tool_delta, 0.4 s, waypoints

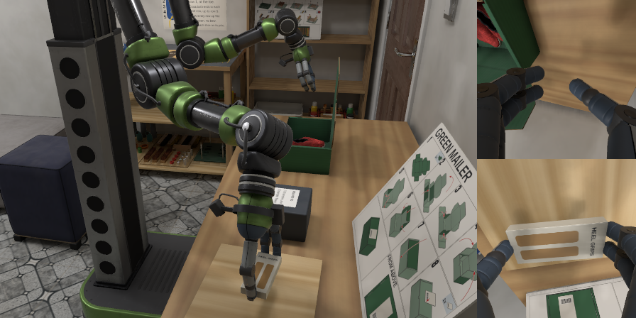R 34 496 569, 9 100 -4, 35 1 94, 94, tips 0 -55 146, 12 57 147, -12 57 147. L 250 422 1428, 27 85 -45, 44 31 84, 27, tips 0 23 146, 12 -21 146, -12 -21 147. Base. Camera 1378, -1 44 90, 100 1 0

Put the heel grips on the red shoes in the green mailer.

R517668456498500483485t500511501i500490501m500489501 L500501500500500500499t500500500i500499500m500500500 B500500500
